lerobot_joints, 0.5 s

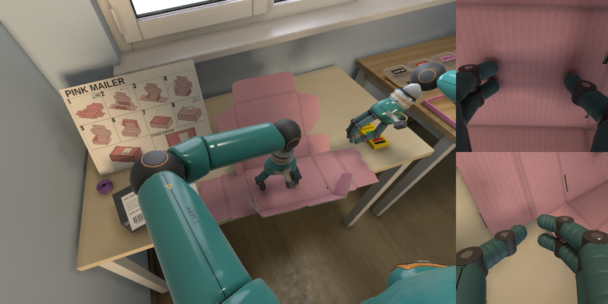R joints 79 63 -50 81 108 -74 -52, 568 -185 73, -5 56 -83, 20 82 54, 11, tips 0 -14 145, 12 14 147, -12 14 146. L joints 100 51 -82 103 81 -77 -14, 486 95 19, 1 -1 -100, -2 100 -1, 71, tips 0 44 146, 12 -43 146, -12 -44 146. Torso joints 381. Base. Camera 140 255 657, 62 -4 -78, -16 -98 -8
{"right_j1.pos": 79.3, "right_j2.pos": 63.0, "right_j3.pos": -50.1, "right_j4.pos": 80.5, "right_j5.pos": 108.2, "right_j6.pos": -74.3, "right_j7.pos": -51.8, "right_grip.pos": 9, "right_thumb_x.pos": 0.0, "right_thumb_y.pos": -14.2, "right_thumb_z.pos": 145.3, "right_index_x.pos": 11.5, "right_index_y.pos": 13.8, "right_index_z.pos": 146.5, "right_middle_x.pos": -11.5, "right_middle_y.pos": 13.5, "right_middle_z.pos": 146.3, "left_j1.pos": 100.1, "left_j2.pos": 51.1, "left_j3.pos": -81.6, "left_j4.pos": 102.6, "left_j5.pos": 80.9, "left_j6.pos": -76.9, "left_j7.pos": -13.9, "left_grip.pos": 56, "left_thumb_x.pos": 0.0, "left_thumb_y.pos": 43.9, "left_thumb_z.pos": 145.5, "left_index_x.pos": 11.5, "left_index_y.pos": -43.4, "left_index_z.pos": 146.4, "left_middle_x.pos": -11.5, "left_middle_y.pos": -44.2, "left_middle_z.pos": 146.4, "t1.pos": 381.5, "forward.pos": 0.0, "left.pos": 0.0, "turn_left.pos": 0.0}

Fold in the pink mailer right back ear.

{"right_j1.pos": 84.0, "right_j2.pos": 48.5, "right_j3.pos": -47.8, "right_j4.pos": 49.0, "right_j5.pos": 111.3, "right_j6.pos": -77.8, "right_j7.pos": -84.9, "right_grip.pos": 10, "right_thumb_x.pos": 0.0, "right_thumb_y.pos": -15.3, "right_thumb_z.pos": 145.7, "right_index_x.pos": 11.5, "right_index_y.pos": 14.6, "right_index_z.pos": 146.8, "right_middle_x.pos": -11.5, "right_middle_y.pos": 14.8, "right_middle_z.pos": 147.2, "left_j1.pos": 99.3, "left_j2.pos": 50.5, "left_j3.pos": -82.3, "left_j4.pos": 102.2, "left_j5.pos": 80.1, "left_j6.pos": -76.0, "left_j7.pos": -13.8, "left_grip.pos": 58, "left_thumb_x.pos": 0.0, "left_thumb_y.pos": 41.6, "left_thumb_z.pos": 146.2, "left_index_x.pos": 11.5, "left_index_y.pos": -53.8, "left_index_z.pos": 147.3, "left_middle_x.pos": -11.5, "left_middle_y.pos": -42.5, "left_middle_z.pos": 146.7, "t1.pos": 380.4, "forward.pos": 0.0, "left.pos": 0.1, "turn_left.pos": 0.0}
